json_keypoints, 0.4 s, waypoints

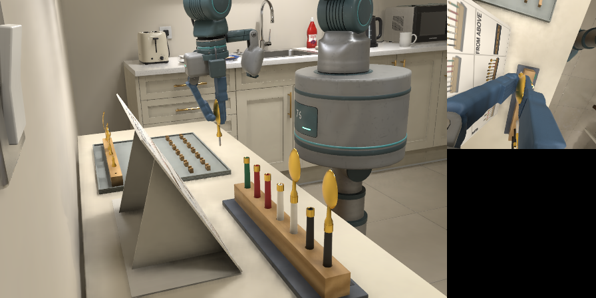R 509 254 212, -6 -4 -100, -100 7 6, 8. Base. Camera 787 1184 444, -28 -91 -30, -95 31 -4
{"arm": {"points": [516.1, 259.3, 331.6, 522.8, 253.4, 211.2, 495.1, 255.4, 212.7]}, "base": [0.0, 0.0, 0.000]}

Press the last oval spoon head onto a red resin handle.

{"arm": {"points": [466.9, 386.7, 330.6, 477.1, 386.5, 210.6, 457.1, 386.4, 210.6]}, "base": [0.0, 0.1, 0.000]}
